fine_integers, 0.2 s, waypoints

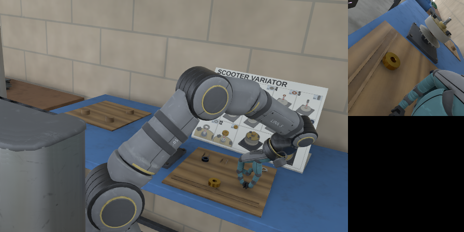R 430 -187 24, 0 0 -100, 23 97 0, 6, tips 12 25 105, 13 52 106, 5 37 62. Base. Camera -340 -296 456, 86 40 -32, 45 -89 9
42950,-18651,2426,-3703,-31193,58,625,1246,2548,10454,1314,5194,10572,480,3671,6226,0,0,0

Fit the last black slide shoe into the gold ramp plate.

42952,-18654,2411,-3702,-31192,58,0,1401,3767,10097,1470,4126,10213,480,3670,5927,-4,-18,1
